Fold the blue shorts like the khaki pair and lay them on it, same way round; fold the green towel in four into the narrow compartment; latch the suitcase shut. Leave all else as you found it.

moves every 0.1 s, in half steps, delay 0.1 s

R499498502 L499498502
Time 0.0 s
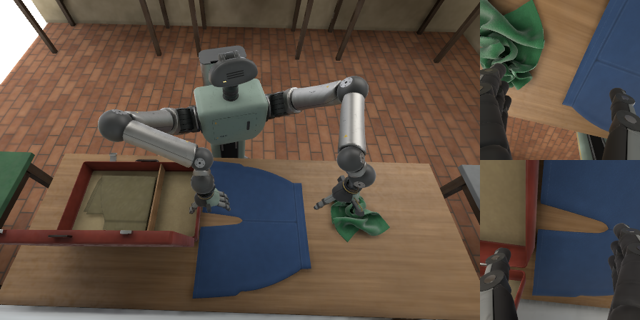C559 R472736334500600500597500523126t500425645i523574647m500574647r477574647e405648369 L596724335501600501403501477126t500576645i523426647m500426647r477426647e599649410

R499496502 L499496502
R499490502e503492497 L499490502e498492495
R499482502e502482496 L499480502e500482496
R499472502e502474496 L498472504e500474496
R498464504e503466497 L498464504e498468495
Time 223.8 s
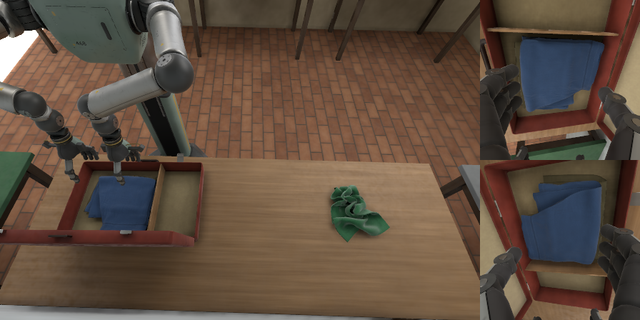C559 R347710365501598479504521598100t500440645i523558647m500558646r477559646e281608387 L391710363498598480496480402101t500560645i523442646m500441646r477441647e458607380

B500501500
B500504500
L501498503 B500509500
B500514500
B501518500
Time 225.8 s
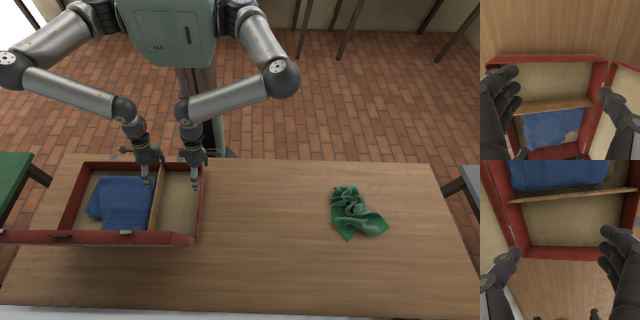C559 R424710359501598479504521598100t500440645i523558647m500558646r477559646e358608382 L468710358498598480496480402101t500560645i523442646m500441646r477441647e535607375

B503569500
B503569500
B502572500
B503573500
B503572500
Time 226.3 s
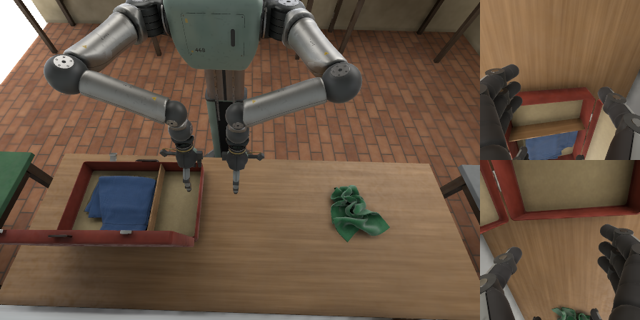C559 R463710356501598479504521598100t500440645i523558647m500558646r477559646e397608379 L506710355498598480496480402101t500560645i523442646m500441646r477441647e574607372

B503574501
B502573500
B502573500
B503573500
B503572500
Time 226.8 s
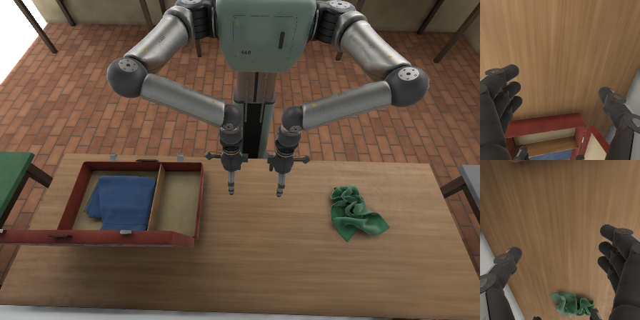C559 R503710353501598479504521598100t500440645i523558647m500558646r477559646e437608376 L547710352498598480496480402101t500560645i523442646m500441646r477441647e614607369

B503571500
B502570500
B502570500
B502567500
B503564501
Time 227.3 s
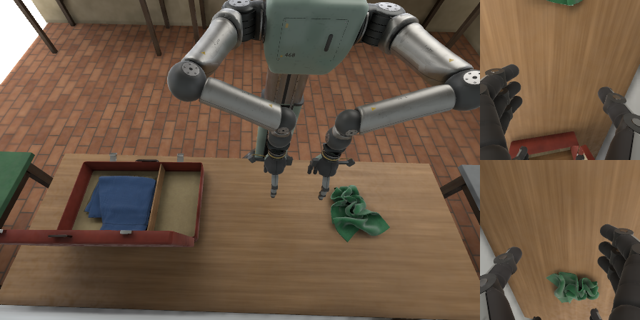C559 R537710351501598479504521598100t500440645i523558647m500558646r477559646e468608373 L581710349498598480496480402101t500560645i523442646m500441646r477441647e645607367

B503563501
B502560500
B502557500
B502554500
B502551500
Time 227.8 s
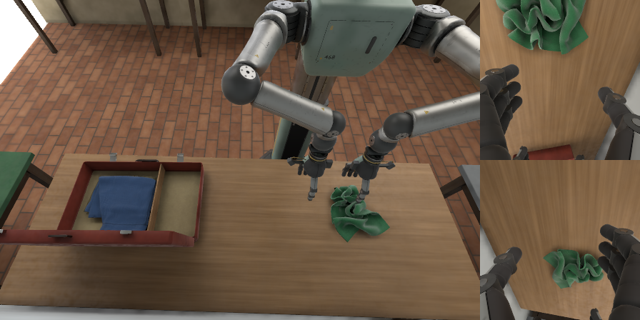C559 R571710348501598479503521598100t500440645i523558647m500558646r477559646e501608371 L614710347498598480496480402101t500560645i523442646m500441646r477441647e678607364

B502547500
B502544500
B501542500
B501537500
B501534500
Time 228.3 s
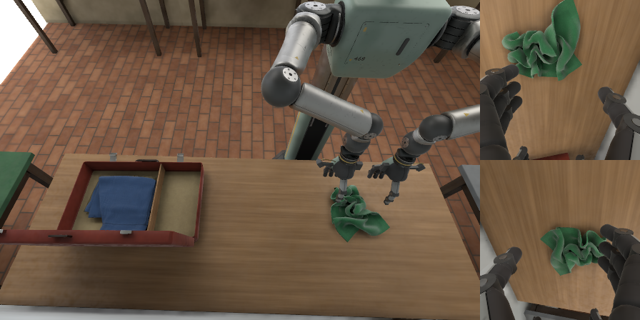C559 R597710346501598479503521598100t500440645i523558647m500558646r477559646e531608369 L641710345498598480496480402101t500560645i523442646m500441646r477441647e708607362

B501530500
B501525500
B501521500
B501517500
B500512500
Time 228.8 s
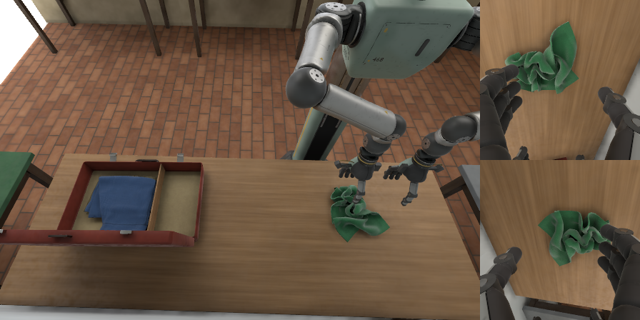C559 R610710345501598479503521598100t500440645i523558647m500558646r477559646e544608368 L654710344498598480496480402101t500560645i523442646m500441646r477441647e721607361

B500507500
B500503500
hold
hold
hold
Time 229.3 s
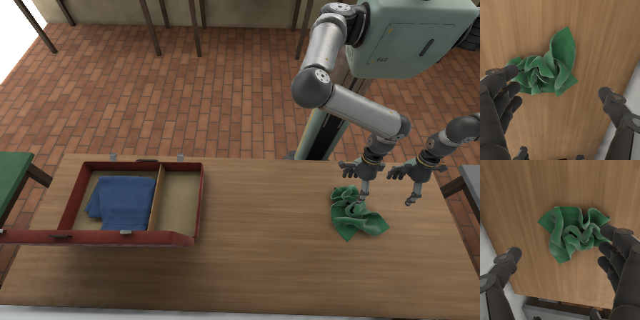C559 R612710345501598479503521598100t500440645i523558647m500558646r477559646e546608368 L656710344498598480496480402101t500560645i523442646m500441646r477441647e723607361

hold
hold
R507512488502490501500t500503500i500497500m500496500r500496500 L506514491502494501500t500498500i500504500m500503500r500503500
R510526470506480502500t500506500i500494500m500493500r500492500 L508528480506488500500t500494500i500507500m500507500r500506500
R511534461507478503500t500510500i500491500m500490500r500489500 L510536476508486501500t500491499i500510500m500510500r500509500
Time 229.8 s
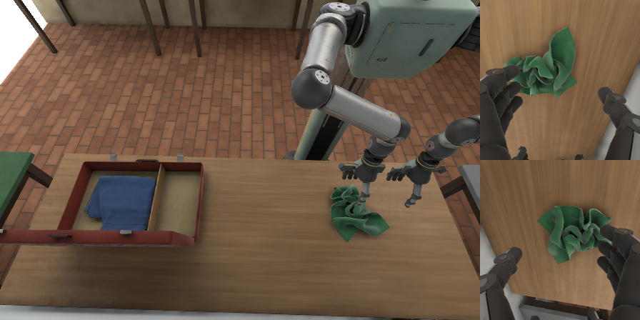C559 R613713342502598481496519598095t500442645i523555647m500555646r477555646e547610367 L656713342499598482501482402097t500558645i523445646m500444646r477444647e723610361

R513534462507478503500t500510500i500489500m500489500r500489500 L509536473506486500500t500490499i500511500m500511500r500511500
R514534467506478502500t500508500i500488500m500488500r500489500 L510536476506486500500t500492500i500512500m500512500r500512500
R513534469506476502500t500506500i500488500m500488500r500488500 L509534478506486500500t500494500i500512500m500512500r500512500
R513532469506476502500t500506500i500488500m500488500r500488500 L508534481506486500500t500494500i500512500m500512500r500512500
R513534469506478502500t500507500i500488500m500488500r500488500 L508536480506486502500t500493500i500512500m500512500r500512500
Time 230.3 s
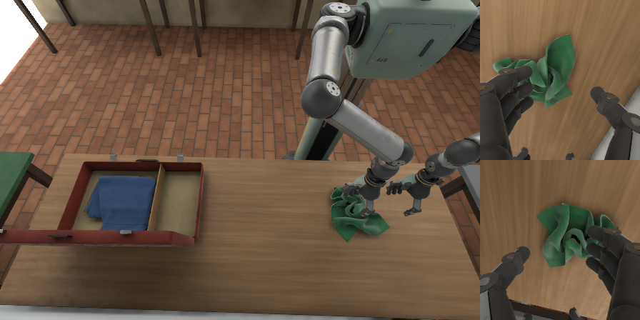C559 R616722333502599487477513596071t500452645i523541647m500540646r477540646e553614365 L659723335500599488513488402072t500549645i523459646m500459646r477458647e722615361

R511536468506478502500t500508500i500494500m500495500r500495500 L508538480506486502500t500492500i500506500m500510500r500511500
R511538468506478502500t500509500i500495500m500495500r500496500 L508538480506486500500t500491500i500505500m500505500r500505500
R512538470506478502500t500510500i500496500m500497500r500496500 L507538483506488500500t500490500i500504500m500504500r500504500
R511540472506476502500t500507500i500499500m500500501r500500501 L507538483506486500500t500489500m500502500
R508540475506478502500t500508498i500494499m500495499r500495499 L504540484506486500500t500492499i500504499m500505499r500506499
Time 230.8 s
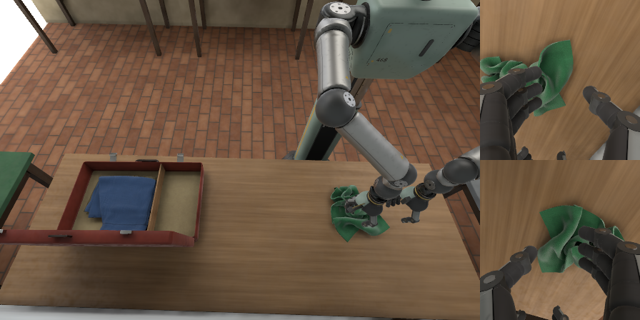C559 R620733324502600494456506590051t500463645i523531647m500531646r477531646e564620362 L661734330500600494525494403050t500538645i523469646m500470646r477469647e719623360

R508542480507478503500t500501500i500499500m500499500r500499500 L503540486506486500500t500499500i500501500m500501500r500501500
R506546485507478503500t500503500i500499500m500498500r500498500 L504540491506486500500t500499500
R505544489506478502500t500507499i500497500m500497500r500497500 L503540497504488502500t500496499i500501500m500501500r500501500
R502528496t500519495i500491498m500491498r500491498 L503524499502492501500t500484497i500507499m500507499r500507499
R500508500500496500500t500501500i500501500m500501500r500500501 Lt500498500i500500501m500499500r500499500
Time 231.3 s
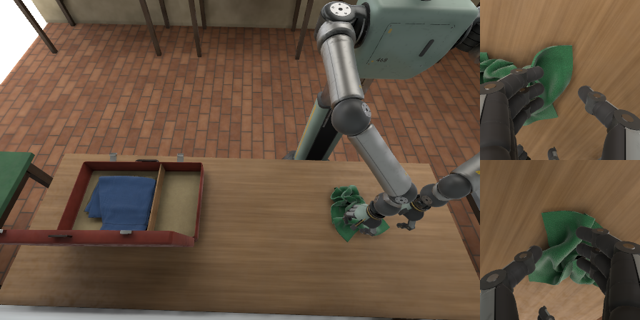C559 R621745318500600500439499579037t500472644i523526646m500526646r477527646e579629362 L662745327500600500537500407039t500530644i523473646m500473646r477473646e714632361

R498498504t500497501 Li500498501
Rm500505501r500505501
Rr500502500 Li500498500
hold
R499498502
R497498501 L498498499
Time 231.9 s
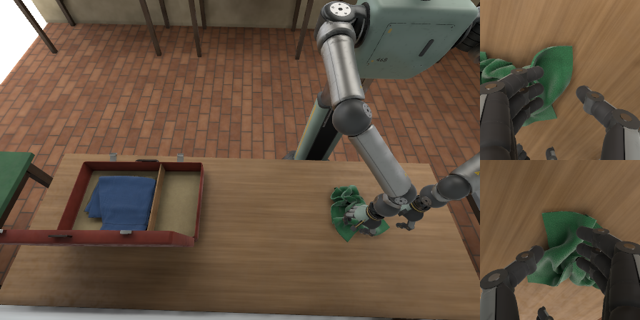C559 R621745319500600500439500579041t500470645i523529646m500529646r477529647e579629362 L662745327500600500537500407041t500530644i523471647m500471646r477471646e714632361

hold
hold
hold
hold
Re496522505
Re488540508 Le492496499
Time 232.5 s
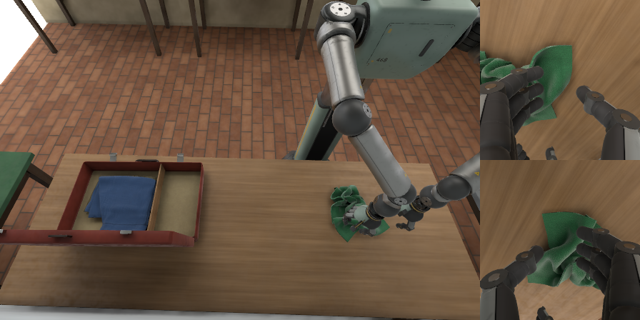C559 R621745318500600500439500579042t500470645i523529646m500529646r477529647e578630363 L662745326500600500537500407042t500530645i523471647m500471646r477471646e714632360

R497498503e489544511
Re493542512
R498498504e494542515
Re498542514
Re503540514
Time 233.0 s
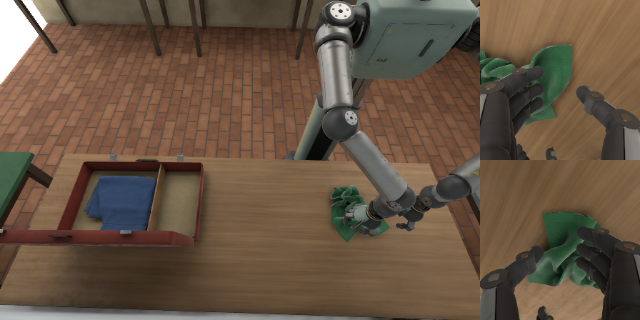C559 R621745318500600500439500579042t500470645i523529646m500529646r477529647e575639365 L662745326500600500537500407042t500530645i523471647m500471646r477471646e713631360

Re505538515
Re507538516
Re507536516
Re509534515
Re511532515
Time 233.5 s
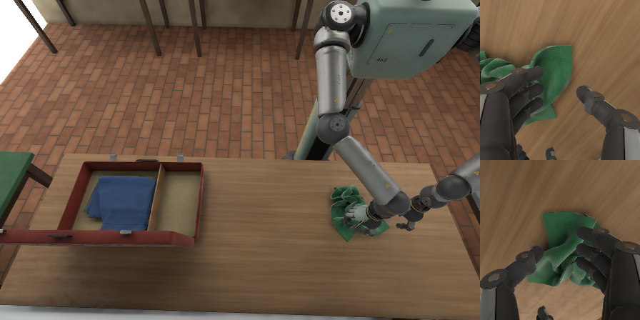C559 R621745318500600500439500579042t500470645i523529646m500529646r477529647e574652370 L662745326500600500537500407042t500530645i523471647m500471646r477471646e713631360

Re513532516
Re513530516
R499498502498498499500e515530517
Re517528518
R500498504500500500500e519526516
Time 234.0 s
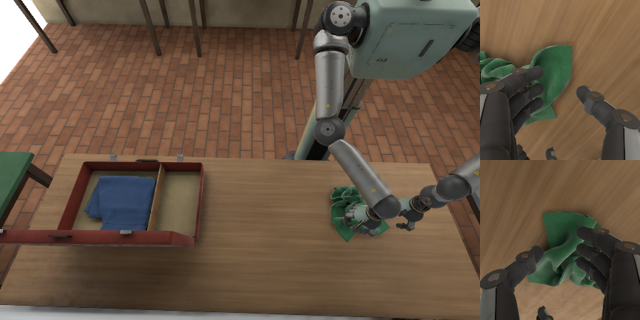C559 R621745318500600500438500579042t500470645i523529646m500529646r477529647e576661375 L662745326500600500537500407042t500530645i523471647m500471646r477471646e713631360

Re520524515
R501498503e519524516
Re518524518
Re518524518
R499498502e518524518
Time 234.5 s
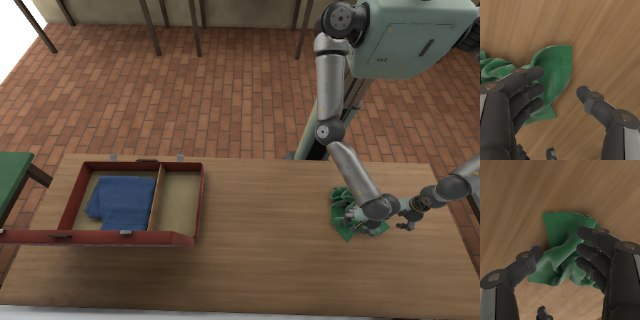C559 R621745318500600500438500579042t500470645i523529646m500529646r477529647e580667379 L662745326500600500537500407042t500530645i523471647m500471646r477471646e713631360

Re520524521
Re521524524
R502512501t500501500i500499500m500499500r500499500 L501514503502498501500t500499500i500501500r500501500
R508538501503498503500t500506499i500497499m500497499r500496499 L504538502504492502500t500493499i500504500m500503500r500504500
R511550494503496503500t500502500i500499500m500499500r500499500 L504554502506490502500t500498500i500501500m500501500r500501500
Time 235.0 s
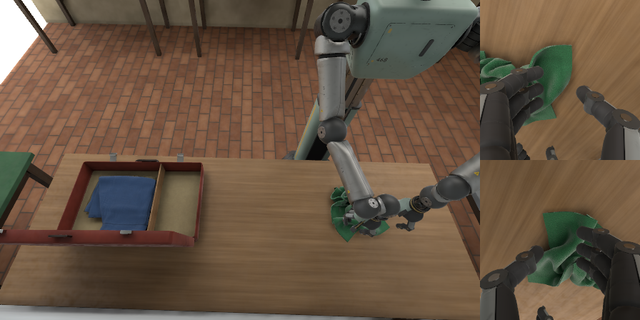C559 R622747318499600501438499579041t500470645i523529646m500529646r477529647e585672384 L662747326500600501539501408041t500530644i523471647m500471646r477471646e712633361

R514554493505496504500t500507499i500496500m500497500r500496500 L504558500506490502500t500492498i500505499m500504499r500504499
R514554493503498503500t500498501i500500501m500501501r500501501e531474482 L504558500506490502500t500502501i500499500m500500501r500499500
R514554493503498503500r500501500e542468481 L504558500505488504500
R508544497m500501500 L504546502
R502530501t500498500i500501500 L503532503500496500500m500499500
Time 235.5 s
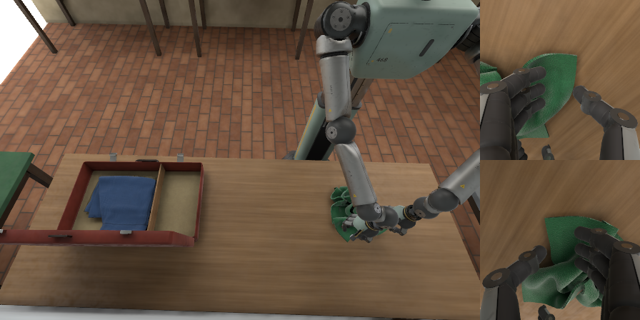C559 R625763315496600506436493577038t500472645i523527647m500528647r477527647e593665379 L663763326497600506548507412037t500528645i523473646m500473647r477473646e706645363

R498524504 L501524503
R498522506 L498522504
R500516504e517494500 L498518504
R498510504e511502505 L499512502
R500506506e507504505 L499508502
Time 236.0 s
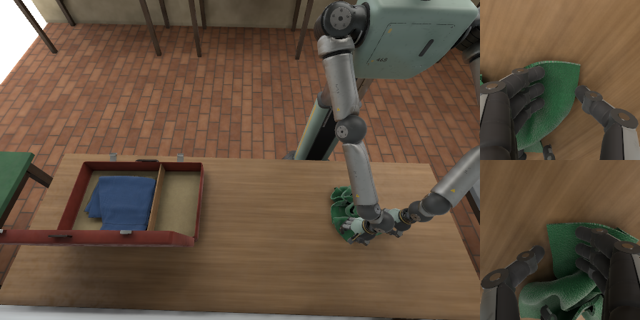C559 R625770315496600505436493577039t500471645i523528647m500528646r477528647e597664379 L663770326497600506549507413039t500529645i523472647m500472647r477472646e703649364

R499506508e506504502 L499506502
Re506502500 L498504504
R497502507
Lt500501500
hold
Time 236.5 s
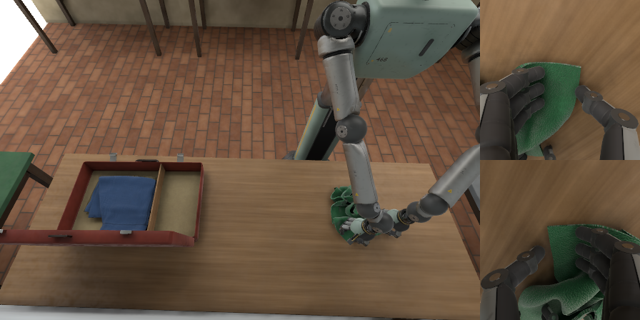C559 R626771315496600505436493577039t500471644i523528647m500528646r477528646e597664380 L663771326497600506549507413039t500529645i523472647m500472647r477472646e702649365

hold
R496502509t500498501
R495504511 L501502503m500501500
Rt500502501i500496500m500497500r500496500 Lt500496500i500504500m500504500r500503500
R495504511502500501500t500504501i500495500m500495500r500495500 Lt500495500i500505500m500505500r500504500
Ri500495500 Lm500505500
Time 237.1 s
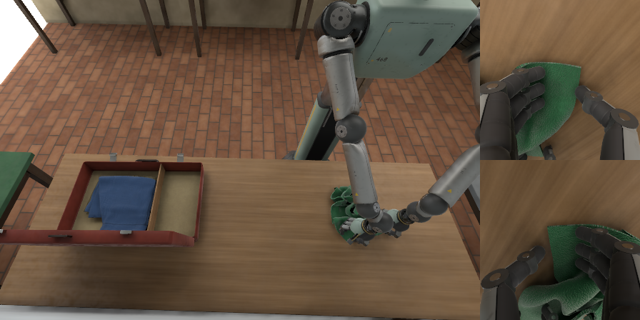C559 R626771315496600504436494577036t500472645i523526647m500526646r477526646e597665380 L663771326497600506549507413035t500527645i523475647m500475647r477474646e702650365

Rt500505500i500495500m500495500r500495500 Lt500495500i500505500m500505500r500504500
Rt500505500i500495500m500495500r500495500 Lt500495500i500505500m500505500r500504500
R492506514t500505500i500495500 Li500505500m500505500r500504500
Rt500505500i500495500m500495500r500495500 Lt500496500i500505500m500505500r500504500
Rt500505500i500495500m500495500r500495500 Lt500496500i500505500m500505500r500504500
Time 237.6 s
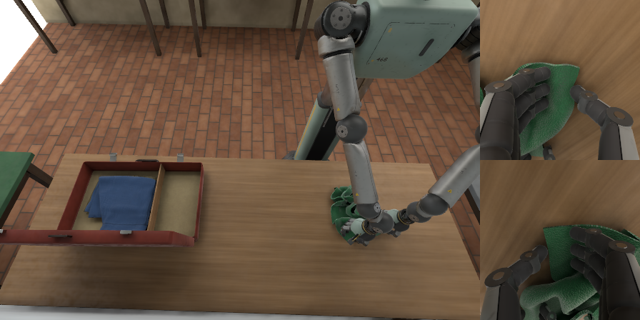C559 R626771314496600504436494577028t500475645i523520647m500520646r477520646e597664380 L663771326497600506549507413024t500522645i523480647m500480647r477479646e702650365

Rt500505500i500495500 Lt500496500i500505500m500505500r500504500
Rt500505500i500495500m500495500r500495500 Lt500495500i500505500m500505500r500504500
Rt500506500i500495500m500495500r500495500 L500502500t500495500i500505500m500505500r500504500
Ri500495500m500495500r500495500 Lt500495500i500505500m500505500r500504500
Rt500506500i500495500m500495500r500495500 Lt500495500i500505500m500505500r500504500
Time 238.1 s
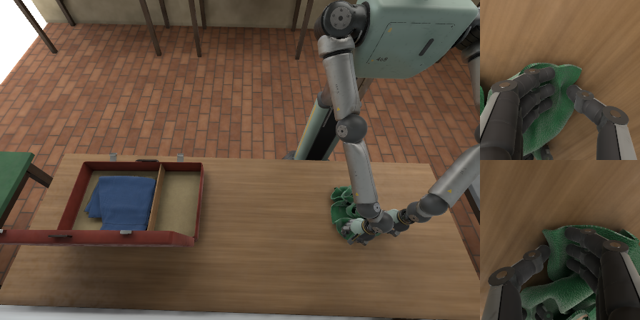C559 R626771315496600504436494577018t500479645i523514647m500514647r477514647e597664380 L663771326497600506549507413013t500517645i523485647m500486647r477484646e701650365

Rt500506500i500495500m500495500r500495500 Lt500495500i500505500m500505500r500504500
Rt500506500i500495500m500495500r500495500 Lt500495500i500506500m500505500r500504500
Rt500506500i500495500m500495500r500495500 Lt500494500i500506500m500505500r500504500
Rt500506500i500495500m500495500r500495500 Lt500494499i500506499m500506499r500505500
Rt500506500i500495500m500495500r500495500 Lt500498499i500507499m500507499r500505500
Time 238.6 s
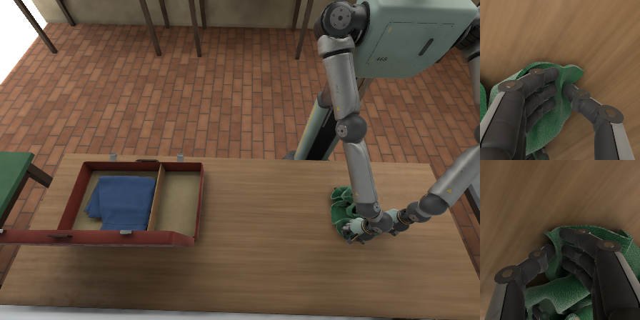C559 R625771315495600505436493577005t500486645i523508647m500509647r477508647e597664380 L663771326497600506549507413006t500514646i523490647m500490648r477489646e701650365

Rt500506500i500495500m500495500r500495500 Lm500502499r500505500
Rt500507499i500495500m500499499r500495500 Li500505500r500505500
Rt500508499i500495500m500499499r500495500 Li500505500r500505500
Rt500511495i500496498m500492497r500496498 Li500505500r500506500
Rt500523487i500489494m500485494r500489494 Li500502499r500503499
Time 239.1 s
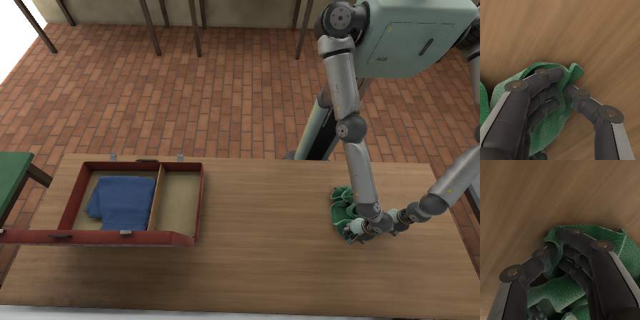C559 R625770315495600505436493577002t500489646i523503647m500509647r477503647e597664380 L663771326497600506548507413006t500514646i523497647m500490647r477495647e701650365

Rt500533478i500483490m500478490r500483490 Lt500484493i500507496m500509496r500507496
Rt500534477i500484491m500477489 Lt500473485i500513493m500515493r500513493
Ri500489495m500477490 Lt500466479i500517491m500520491r500516491
Rt500532478i500495498r500491495 Lt500469480
Ri500498499
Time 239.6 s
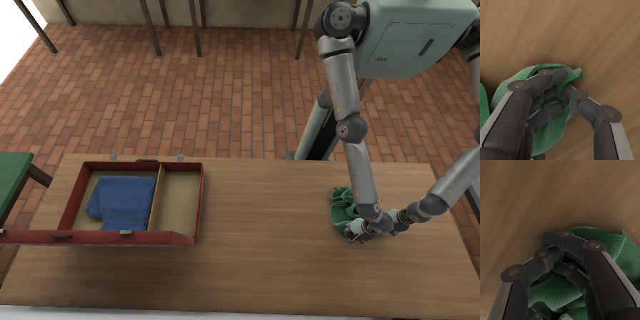C559 R625771315495600505436493577000t500492645i523487639m500510647r477494642e597664380 L663771326497600506549507413003t500510644i523501645m500489647r477503643e701650365

hold
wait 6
Re508486490
Re514476486
R497494507498502499500 L502492501498502499500
R497476507497506497500 L504476502
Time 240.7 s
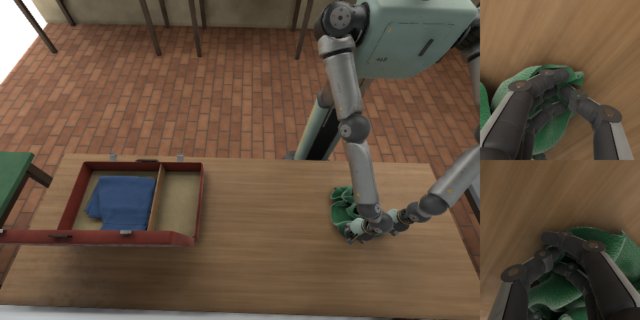C559 R625771315495600505436493577000t500492645i523487639m500510647r477494642e599660377 L663771326497600506548507413003t500510644i523502644m500489647r477505642e702649365

R494460509497508497500 L504462502496504498500r500507496
R491452511497510497500e468494489 L501456503496506498500m500522490
R490450515499512497500e453504494 L501454503496506498500
R489452517500514496500e446514500 L501456503496506498500t500476483i500502499m500525489
R490456515497514497500 L504458502496508498500t500477484
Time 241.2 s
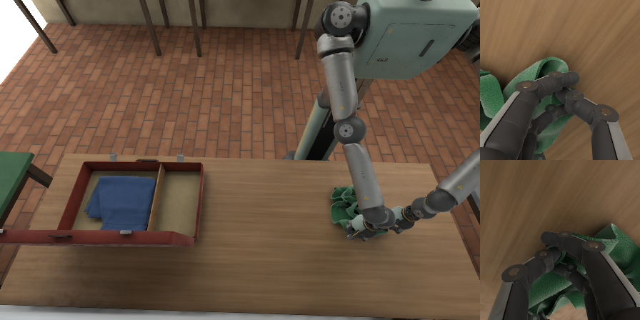C559 R624761316498600502443497582000t500493645i523488639m500510647r477494642e588662376 L664761325498600503544504411000t500503641i523514638m500485648r477511639e709641362

R488456513496514498500 L504456500496510498500t500478485
R488458513496516498500 L506458500496510498500
R489458511496518498500 L507460503494510498500
R488460513496518498500 L508460501494510498500r500503499
R487458512496518500500e472498499 L508458501494512498500e512466496
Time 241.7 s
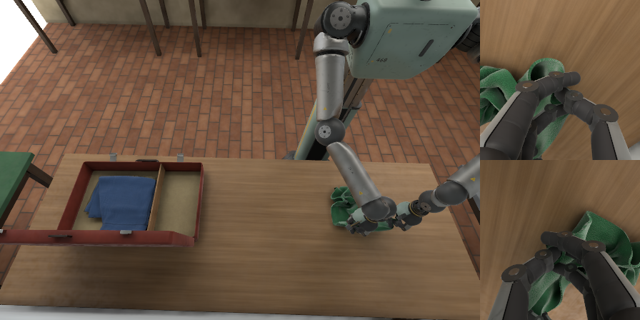C559 R622750319501600498456502590000t500493645i523487639m500510647r477493642e577667379 L665750325499600499536499407000t500502641i523514638m500485648r477509640e715633361

R485458511494520500500e457470483 L511460500494512500500e515466495
R481460514496520500500e449450473 L513462501494514498500
R478464517497520501500e450450473 L516462502494514498500
R476464516495522502500e456456480 L519462501494512498500
R474462515495522502500e457458485 L522462500494512498500t500478485r500505497
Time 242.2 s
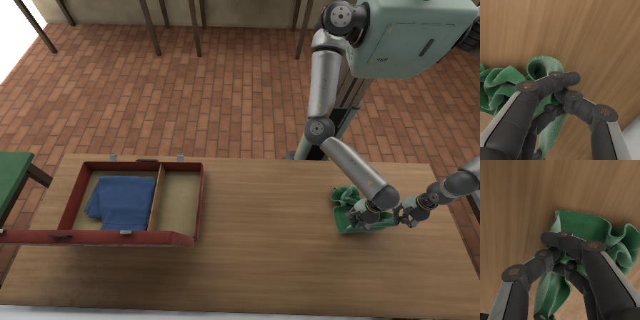C559 R621740322501600494470507595000t500493645i523487638m500510647r477494642e566659375 L666740325498600494524494403000t500502641i523514638m500485648r477508641e719626361

R472462517495522502500e460458486 L524462499493512495500
R472474515497520501500e470468490 L523472501494510493500
R475488507
Lr500508495
hold
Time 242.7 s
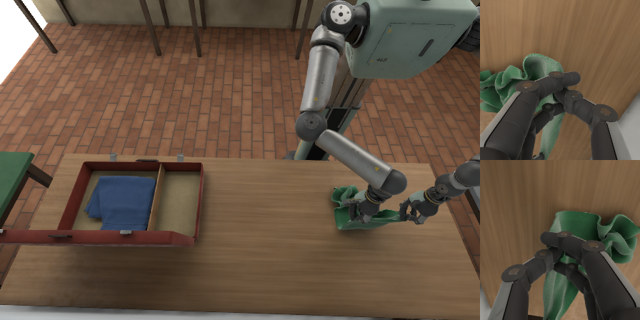C559 R618732325501599489486511598000t500493645i523487639m500510647r477495643e558651372 L667732325498599489513489401000t500502641i523514638m500485649r477505642e724620361

R487500499 L514502502
hold
hold
hold
L513502501
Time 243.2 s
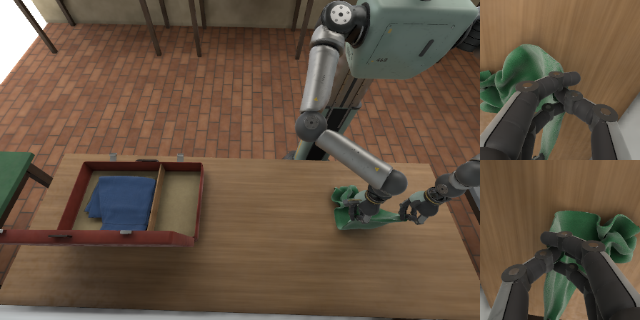C559 R618732325501599490486510598000t500493645i523487639m500510647r477495643e558651372 L667732325498599489513490401000t500502641i523514638m500485649r477505642e724620361

hold
hold
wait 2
R497474501499504502500e502470486 L501474503499500497500
R506448500497508503500e502442475 L493448501497504497500
R506436500493512501500e495436476 L496438500493508497500
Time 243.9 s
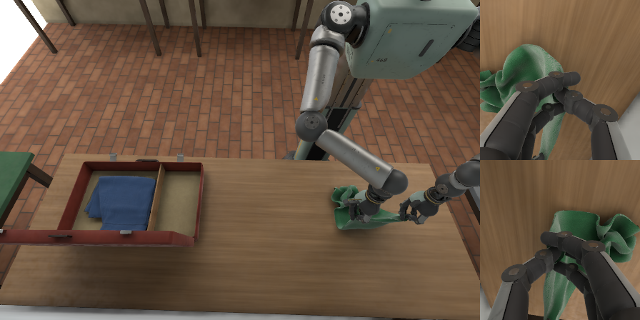C559 R619729324500599489488511599000t500493645i523487639m500510647r477495643e558645370 L667729324499599489511489401000t500502641i523514638m500485649r477506642e724616361

R502440505489512500500e486448486 L498442504490510498500
R498440504486512498500t500530479e483450489 L500440504488510497500
R498444506486512498500e484454491 L499444502486510497500
R498444506486512498500e488458493 L499444502486510498500
R498446506486510498500e490456494 L501446503484510498500
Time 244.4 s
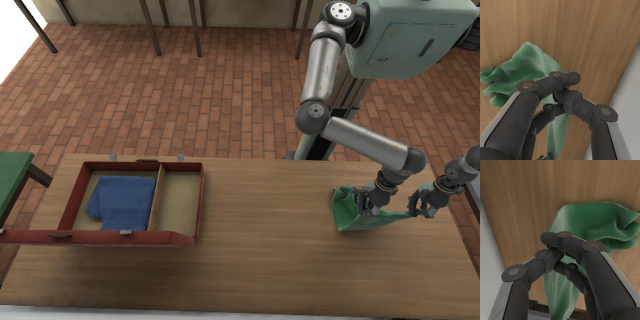C559 R619713325499598478499522598000t500493645i523487638m500510647r477495643e553633367 L666713324499598478501478402000t500502641i523514638m500485649r477507641e728607363

R500446504486506498500e490450494 L501446503484506498500r500506497
R500446504487504501500e494450493 L501446503486502498500
R498446506487502501500e498450495 L501446503487502501500
R498446506487500501500e499454497 L500446504487502501500i500501500
R500446504487500501500e499450497 L500446504487500501500
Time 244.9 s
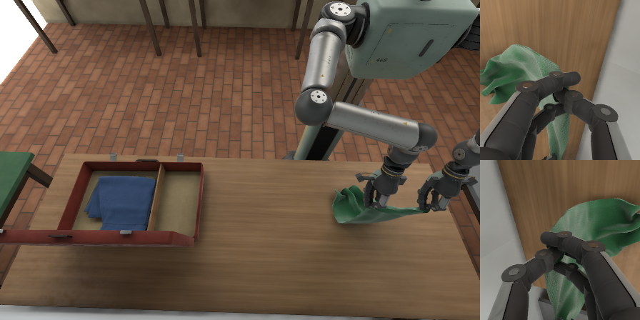C559 R619699326499594465503535594000t500493645i523487638m500510647r477495643e551619366 L666699324498594465497465406000t500502641i523514638m500485648r477508641e732598366

R500444504485502500500e503442497 L499444502487500501500
R498446504487502501500e504440500 L500446504487498499500
R499442502487500501500e506436502 L500442504487498499500
R498444504487500501500e502438505 L500446504487500499500
R498444504489500500500e505434509 L501446503487500501500
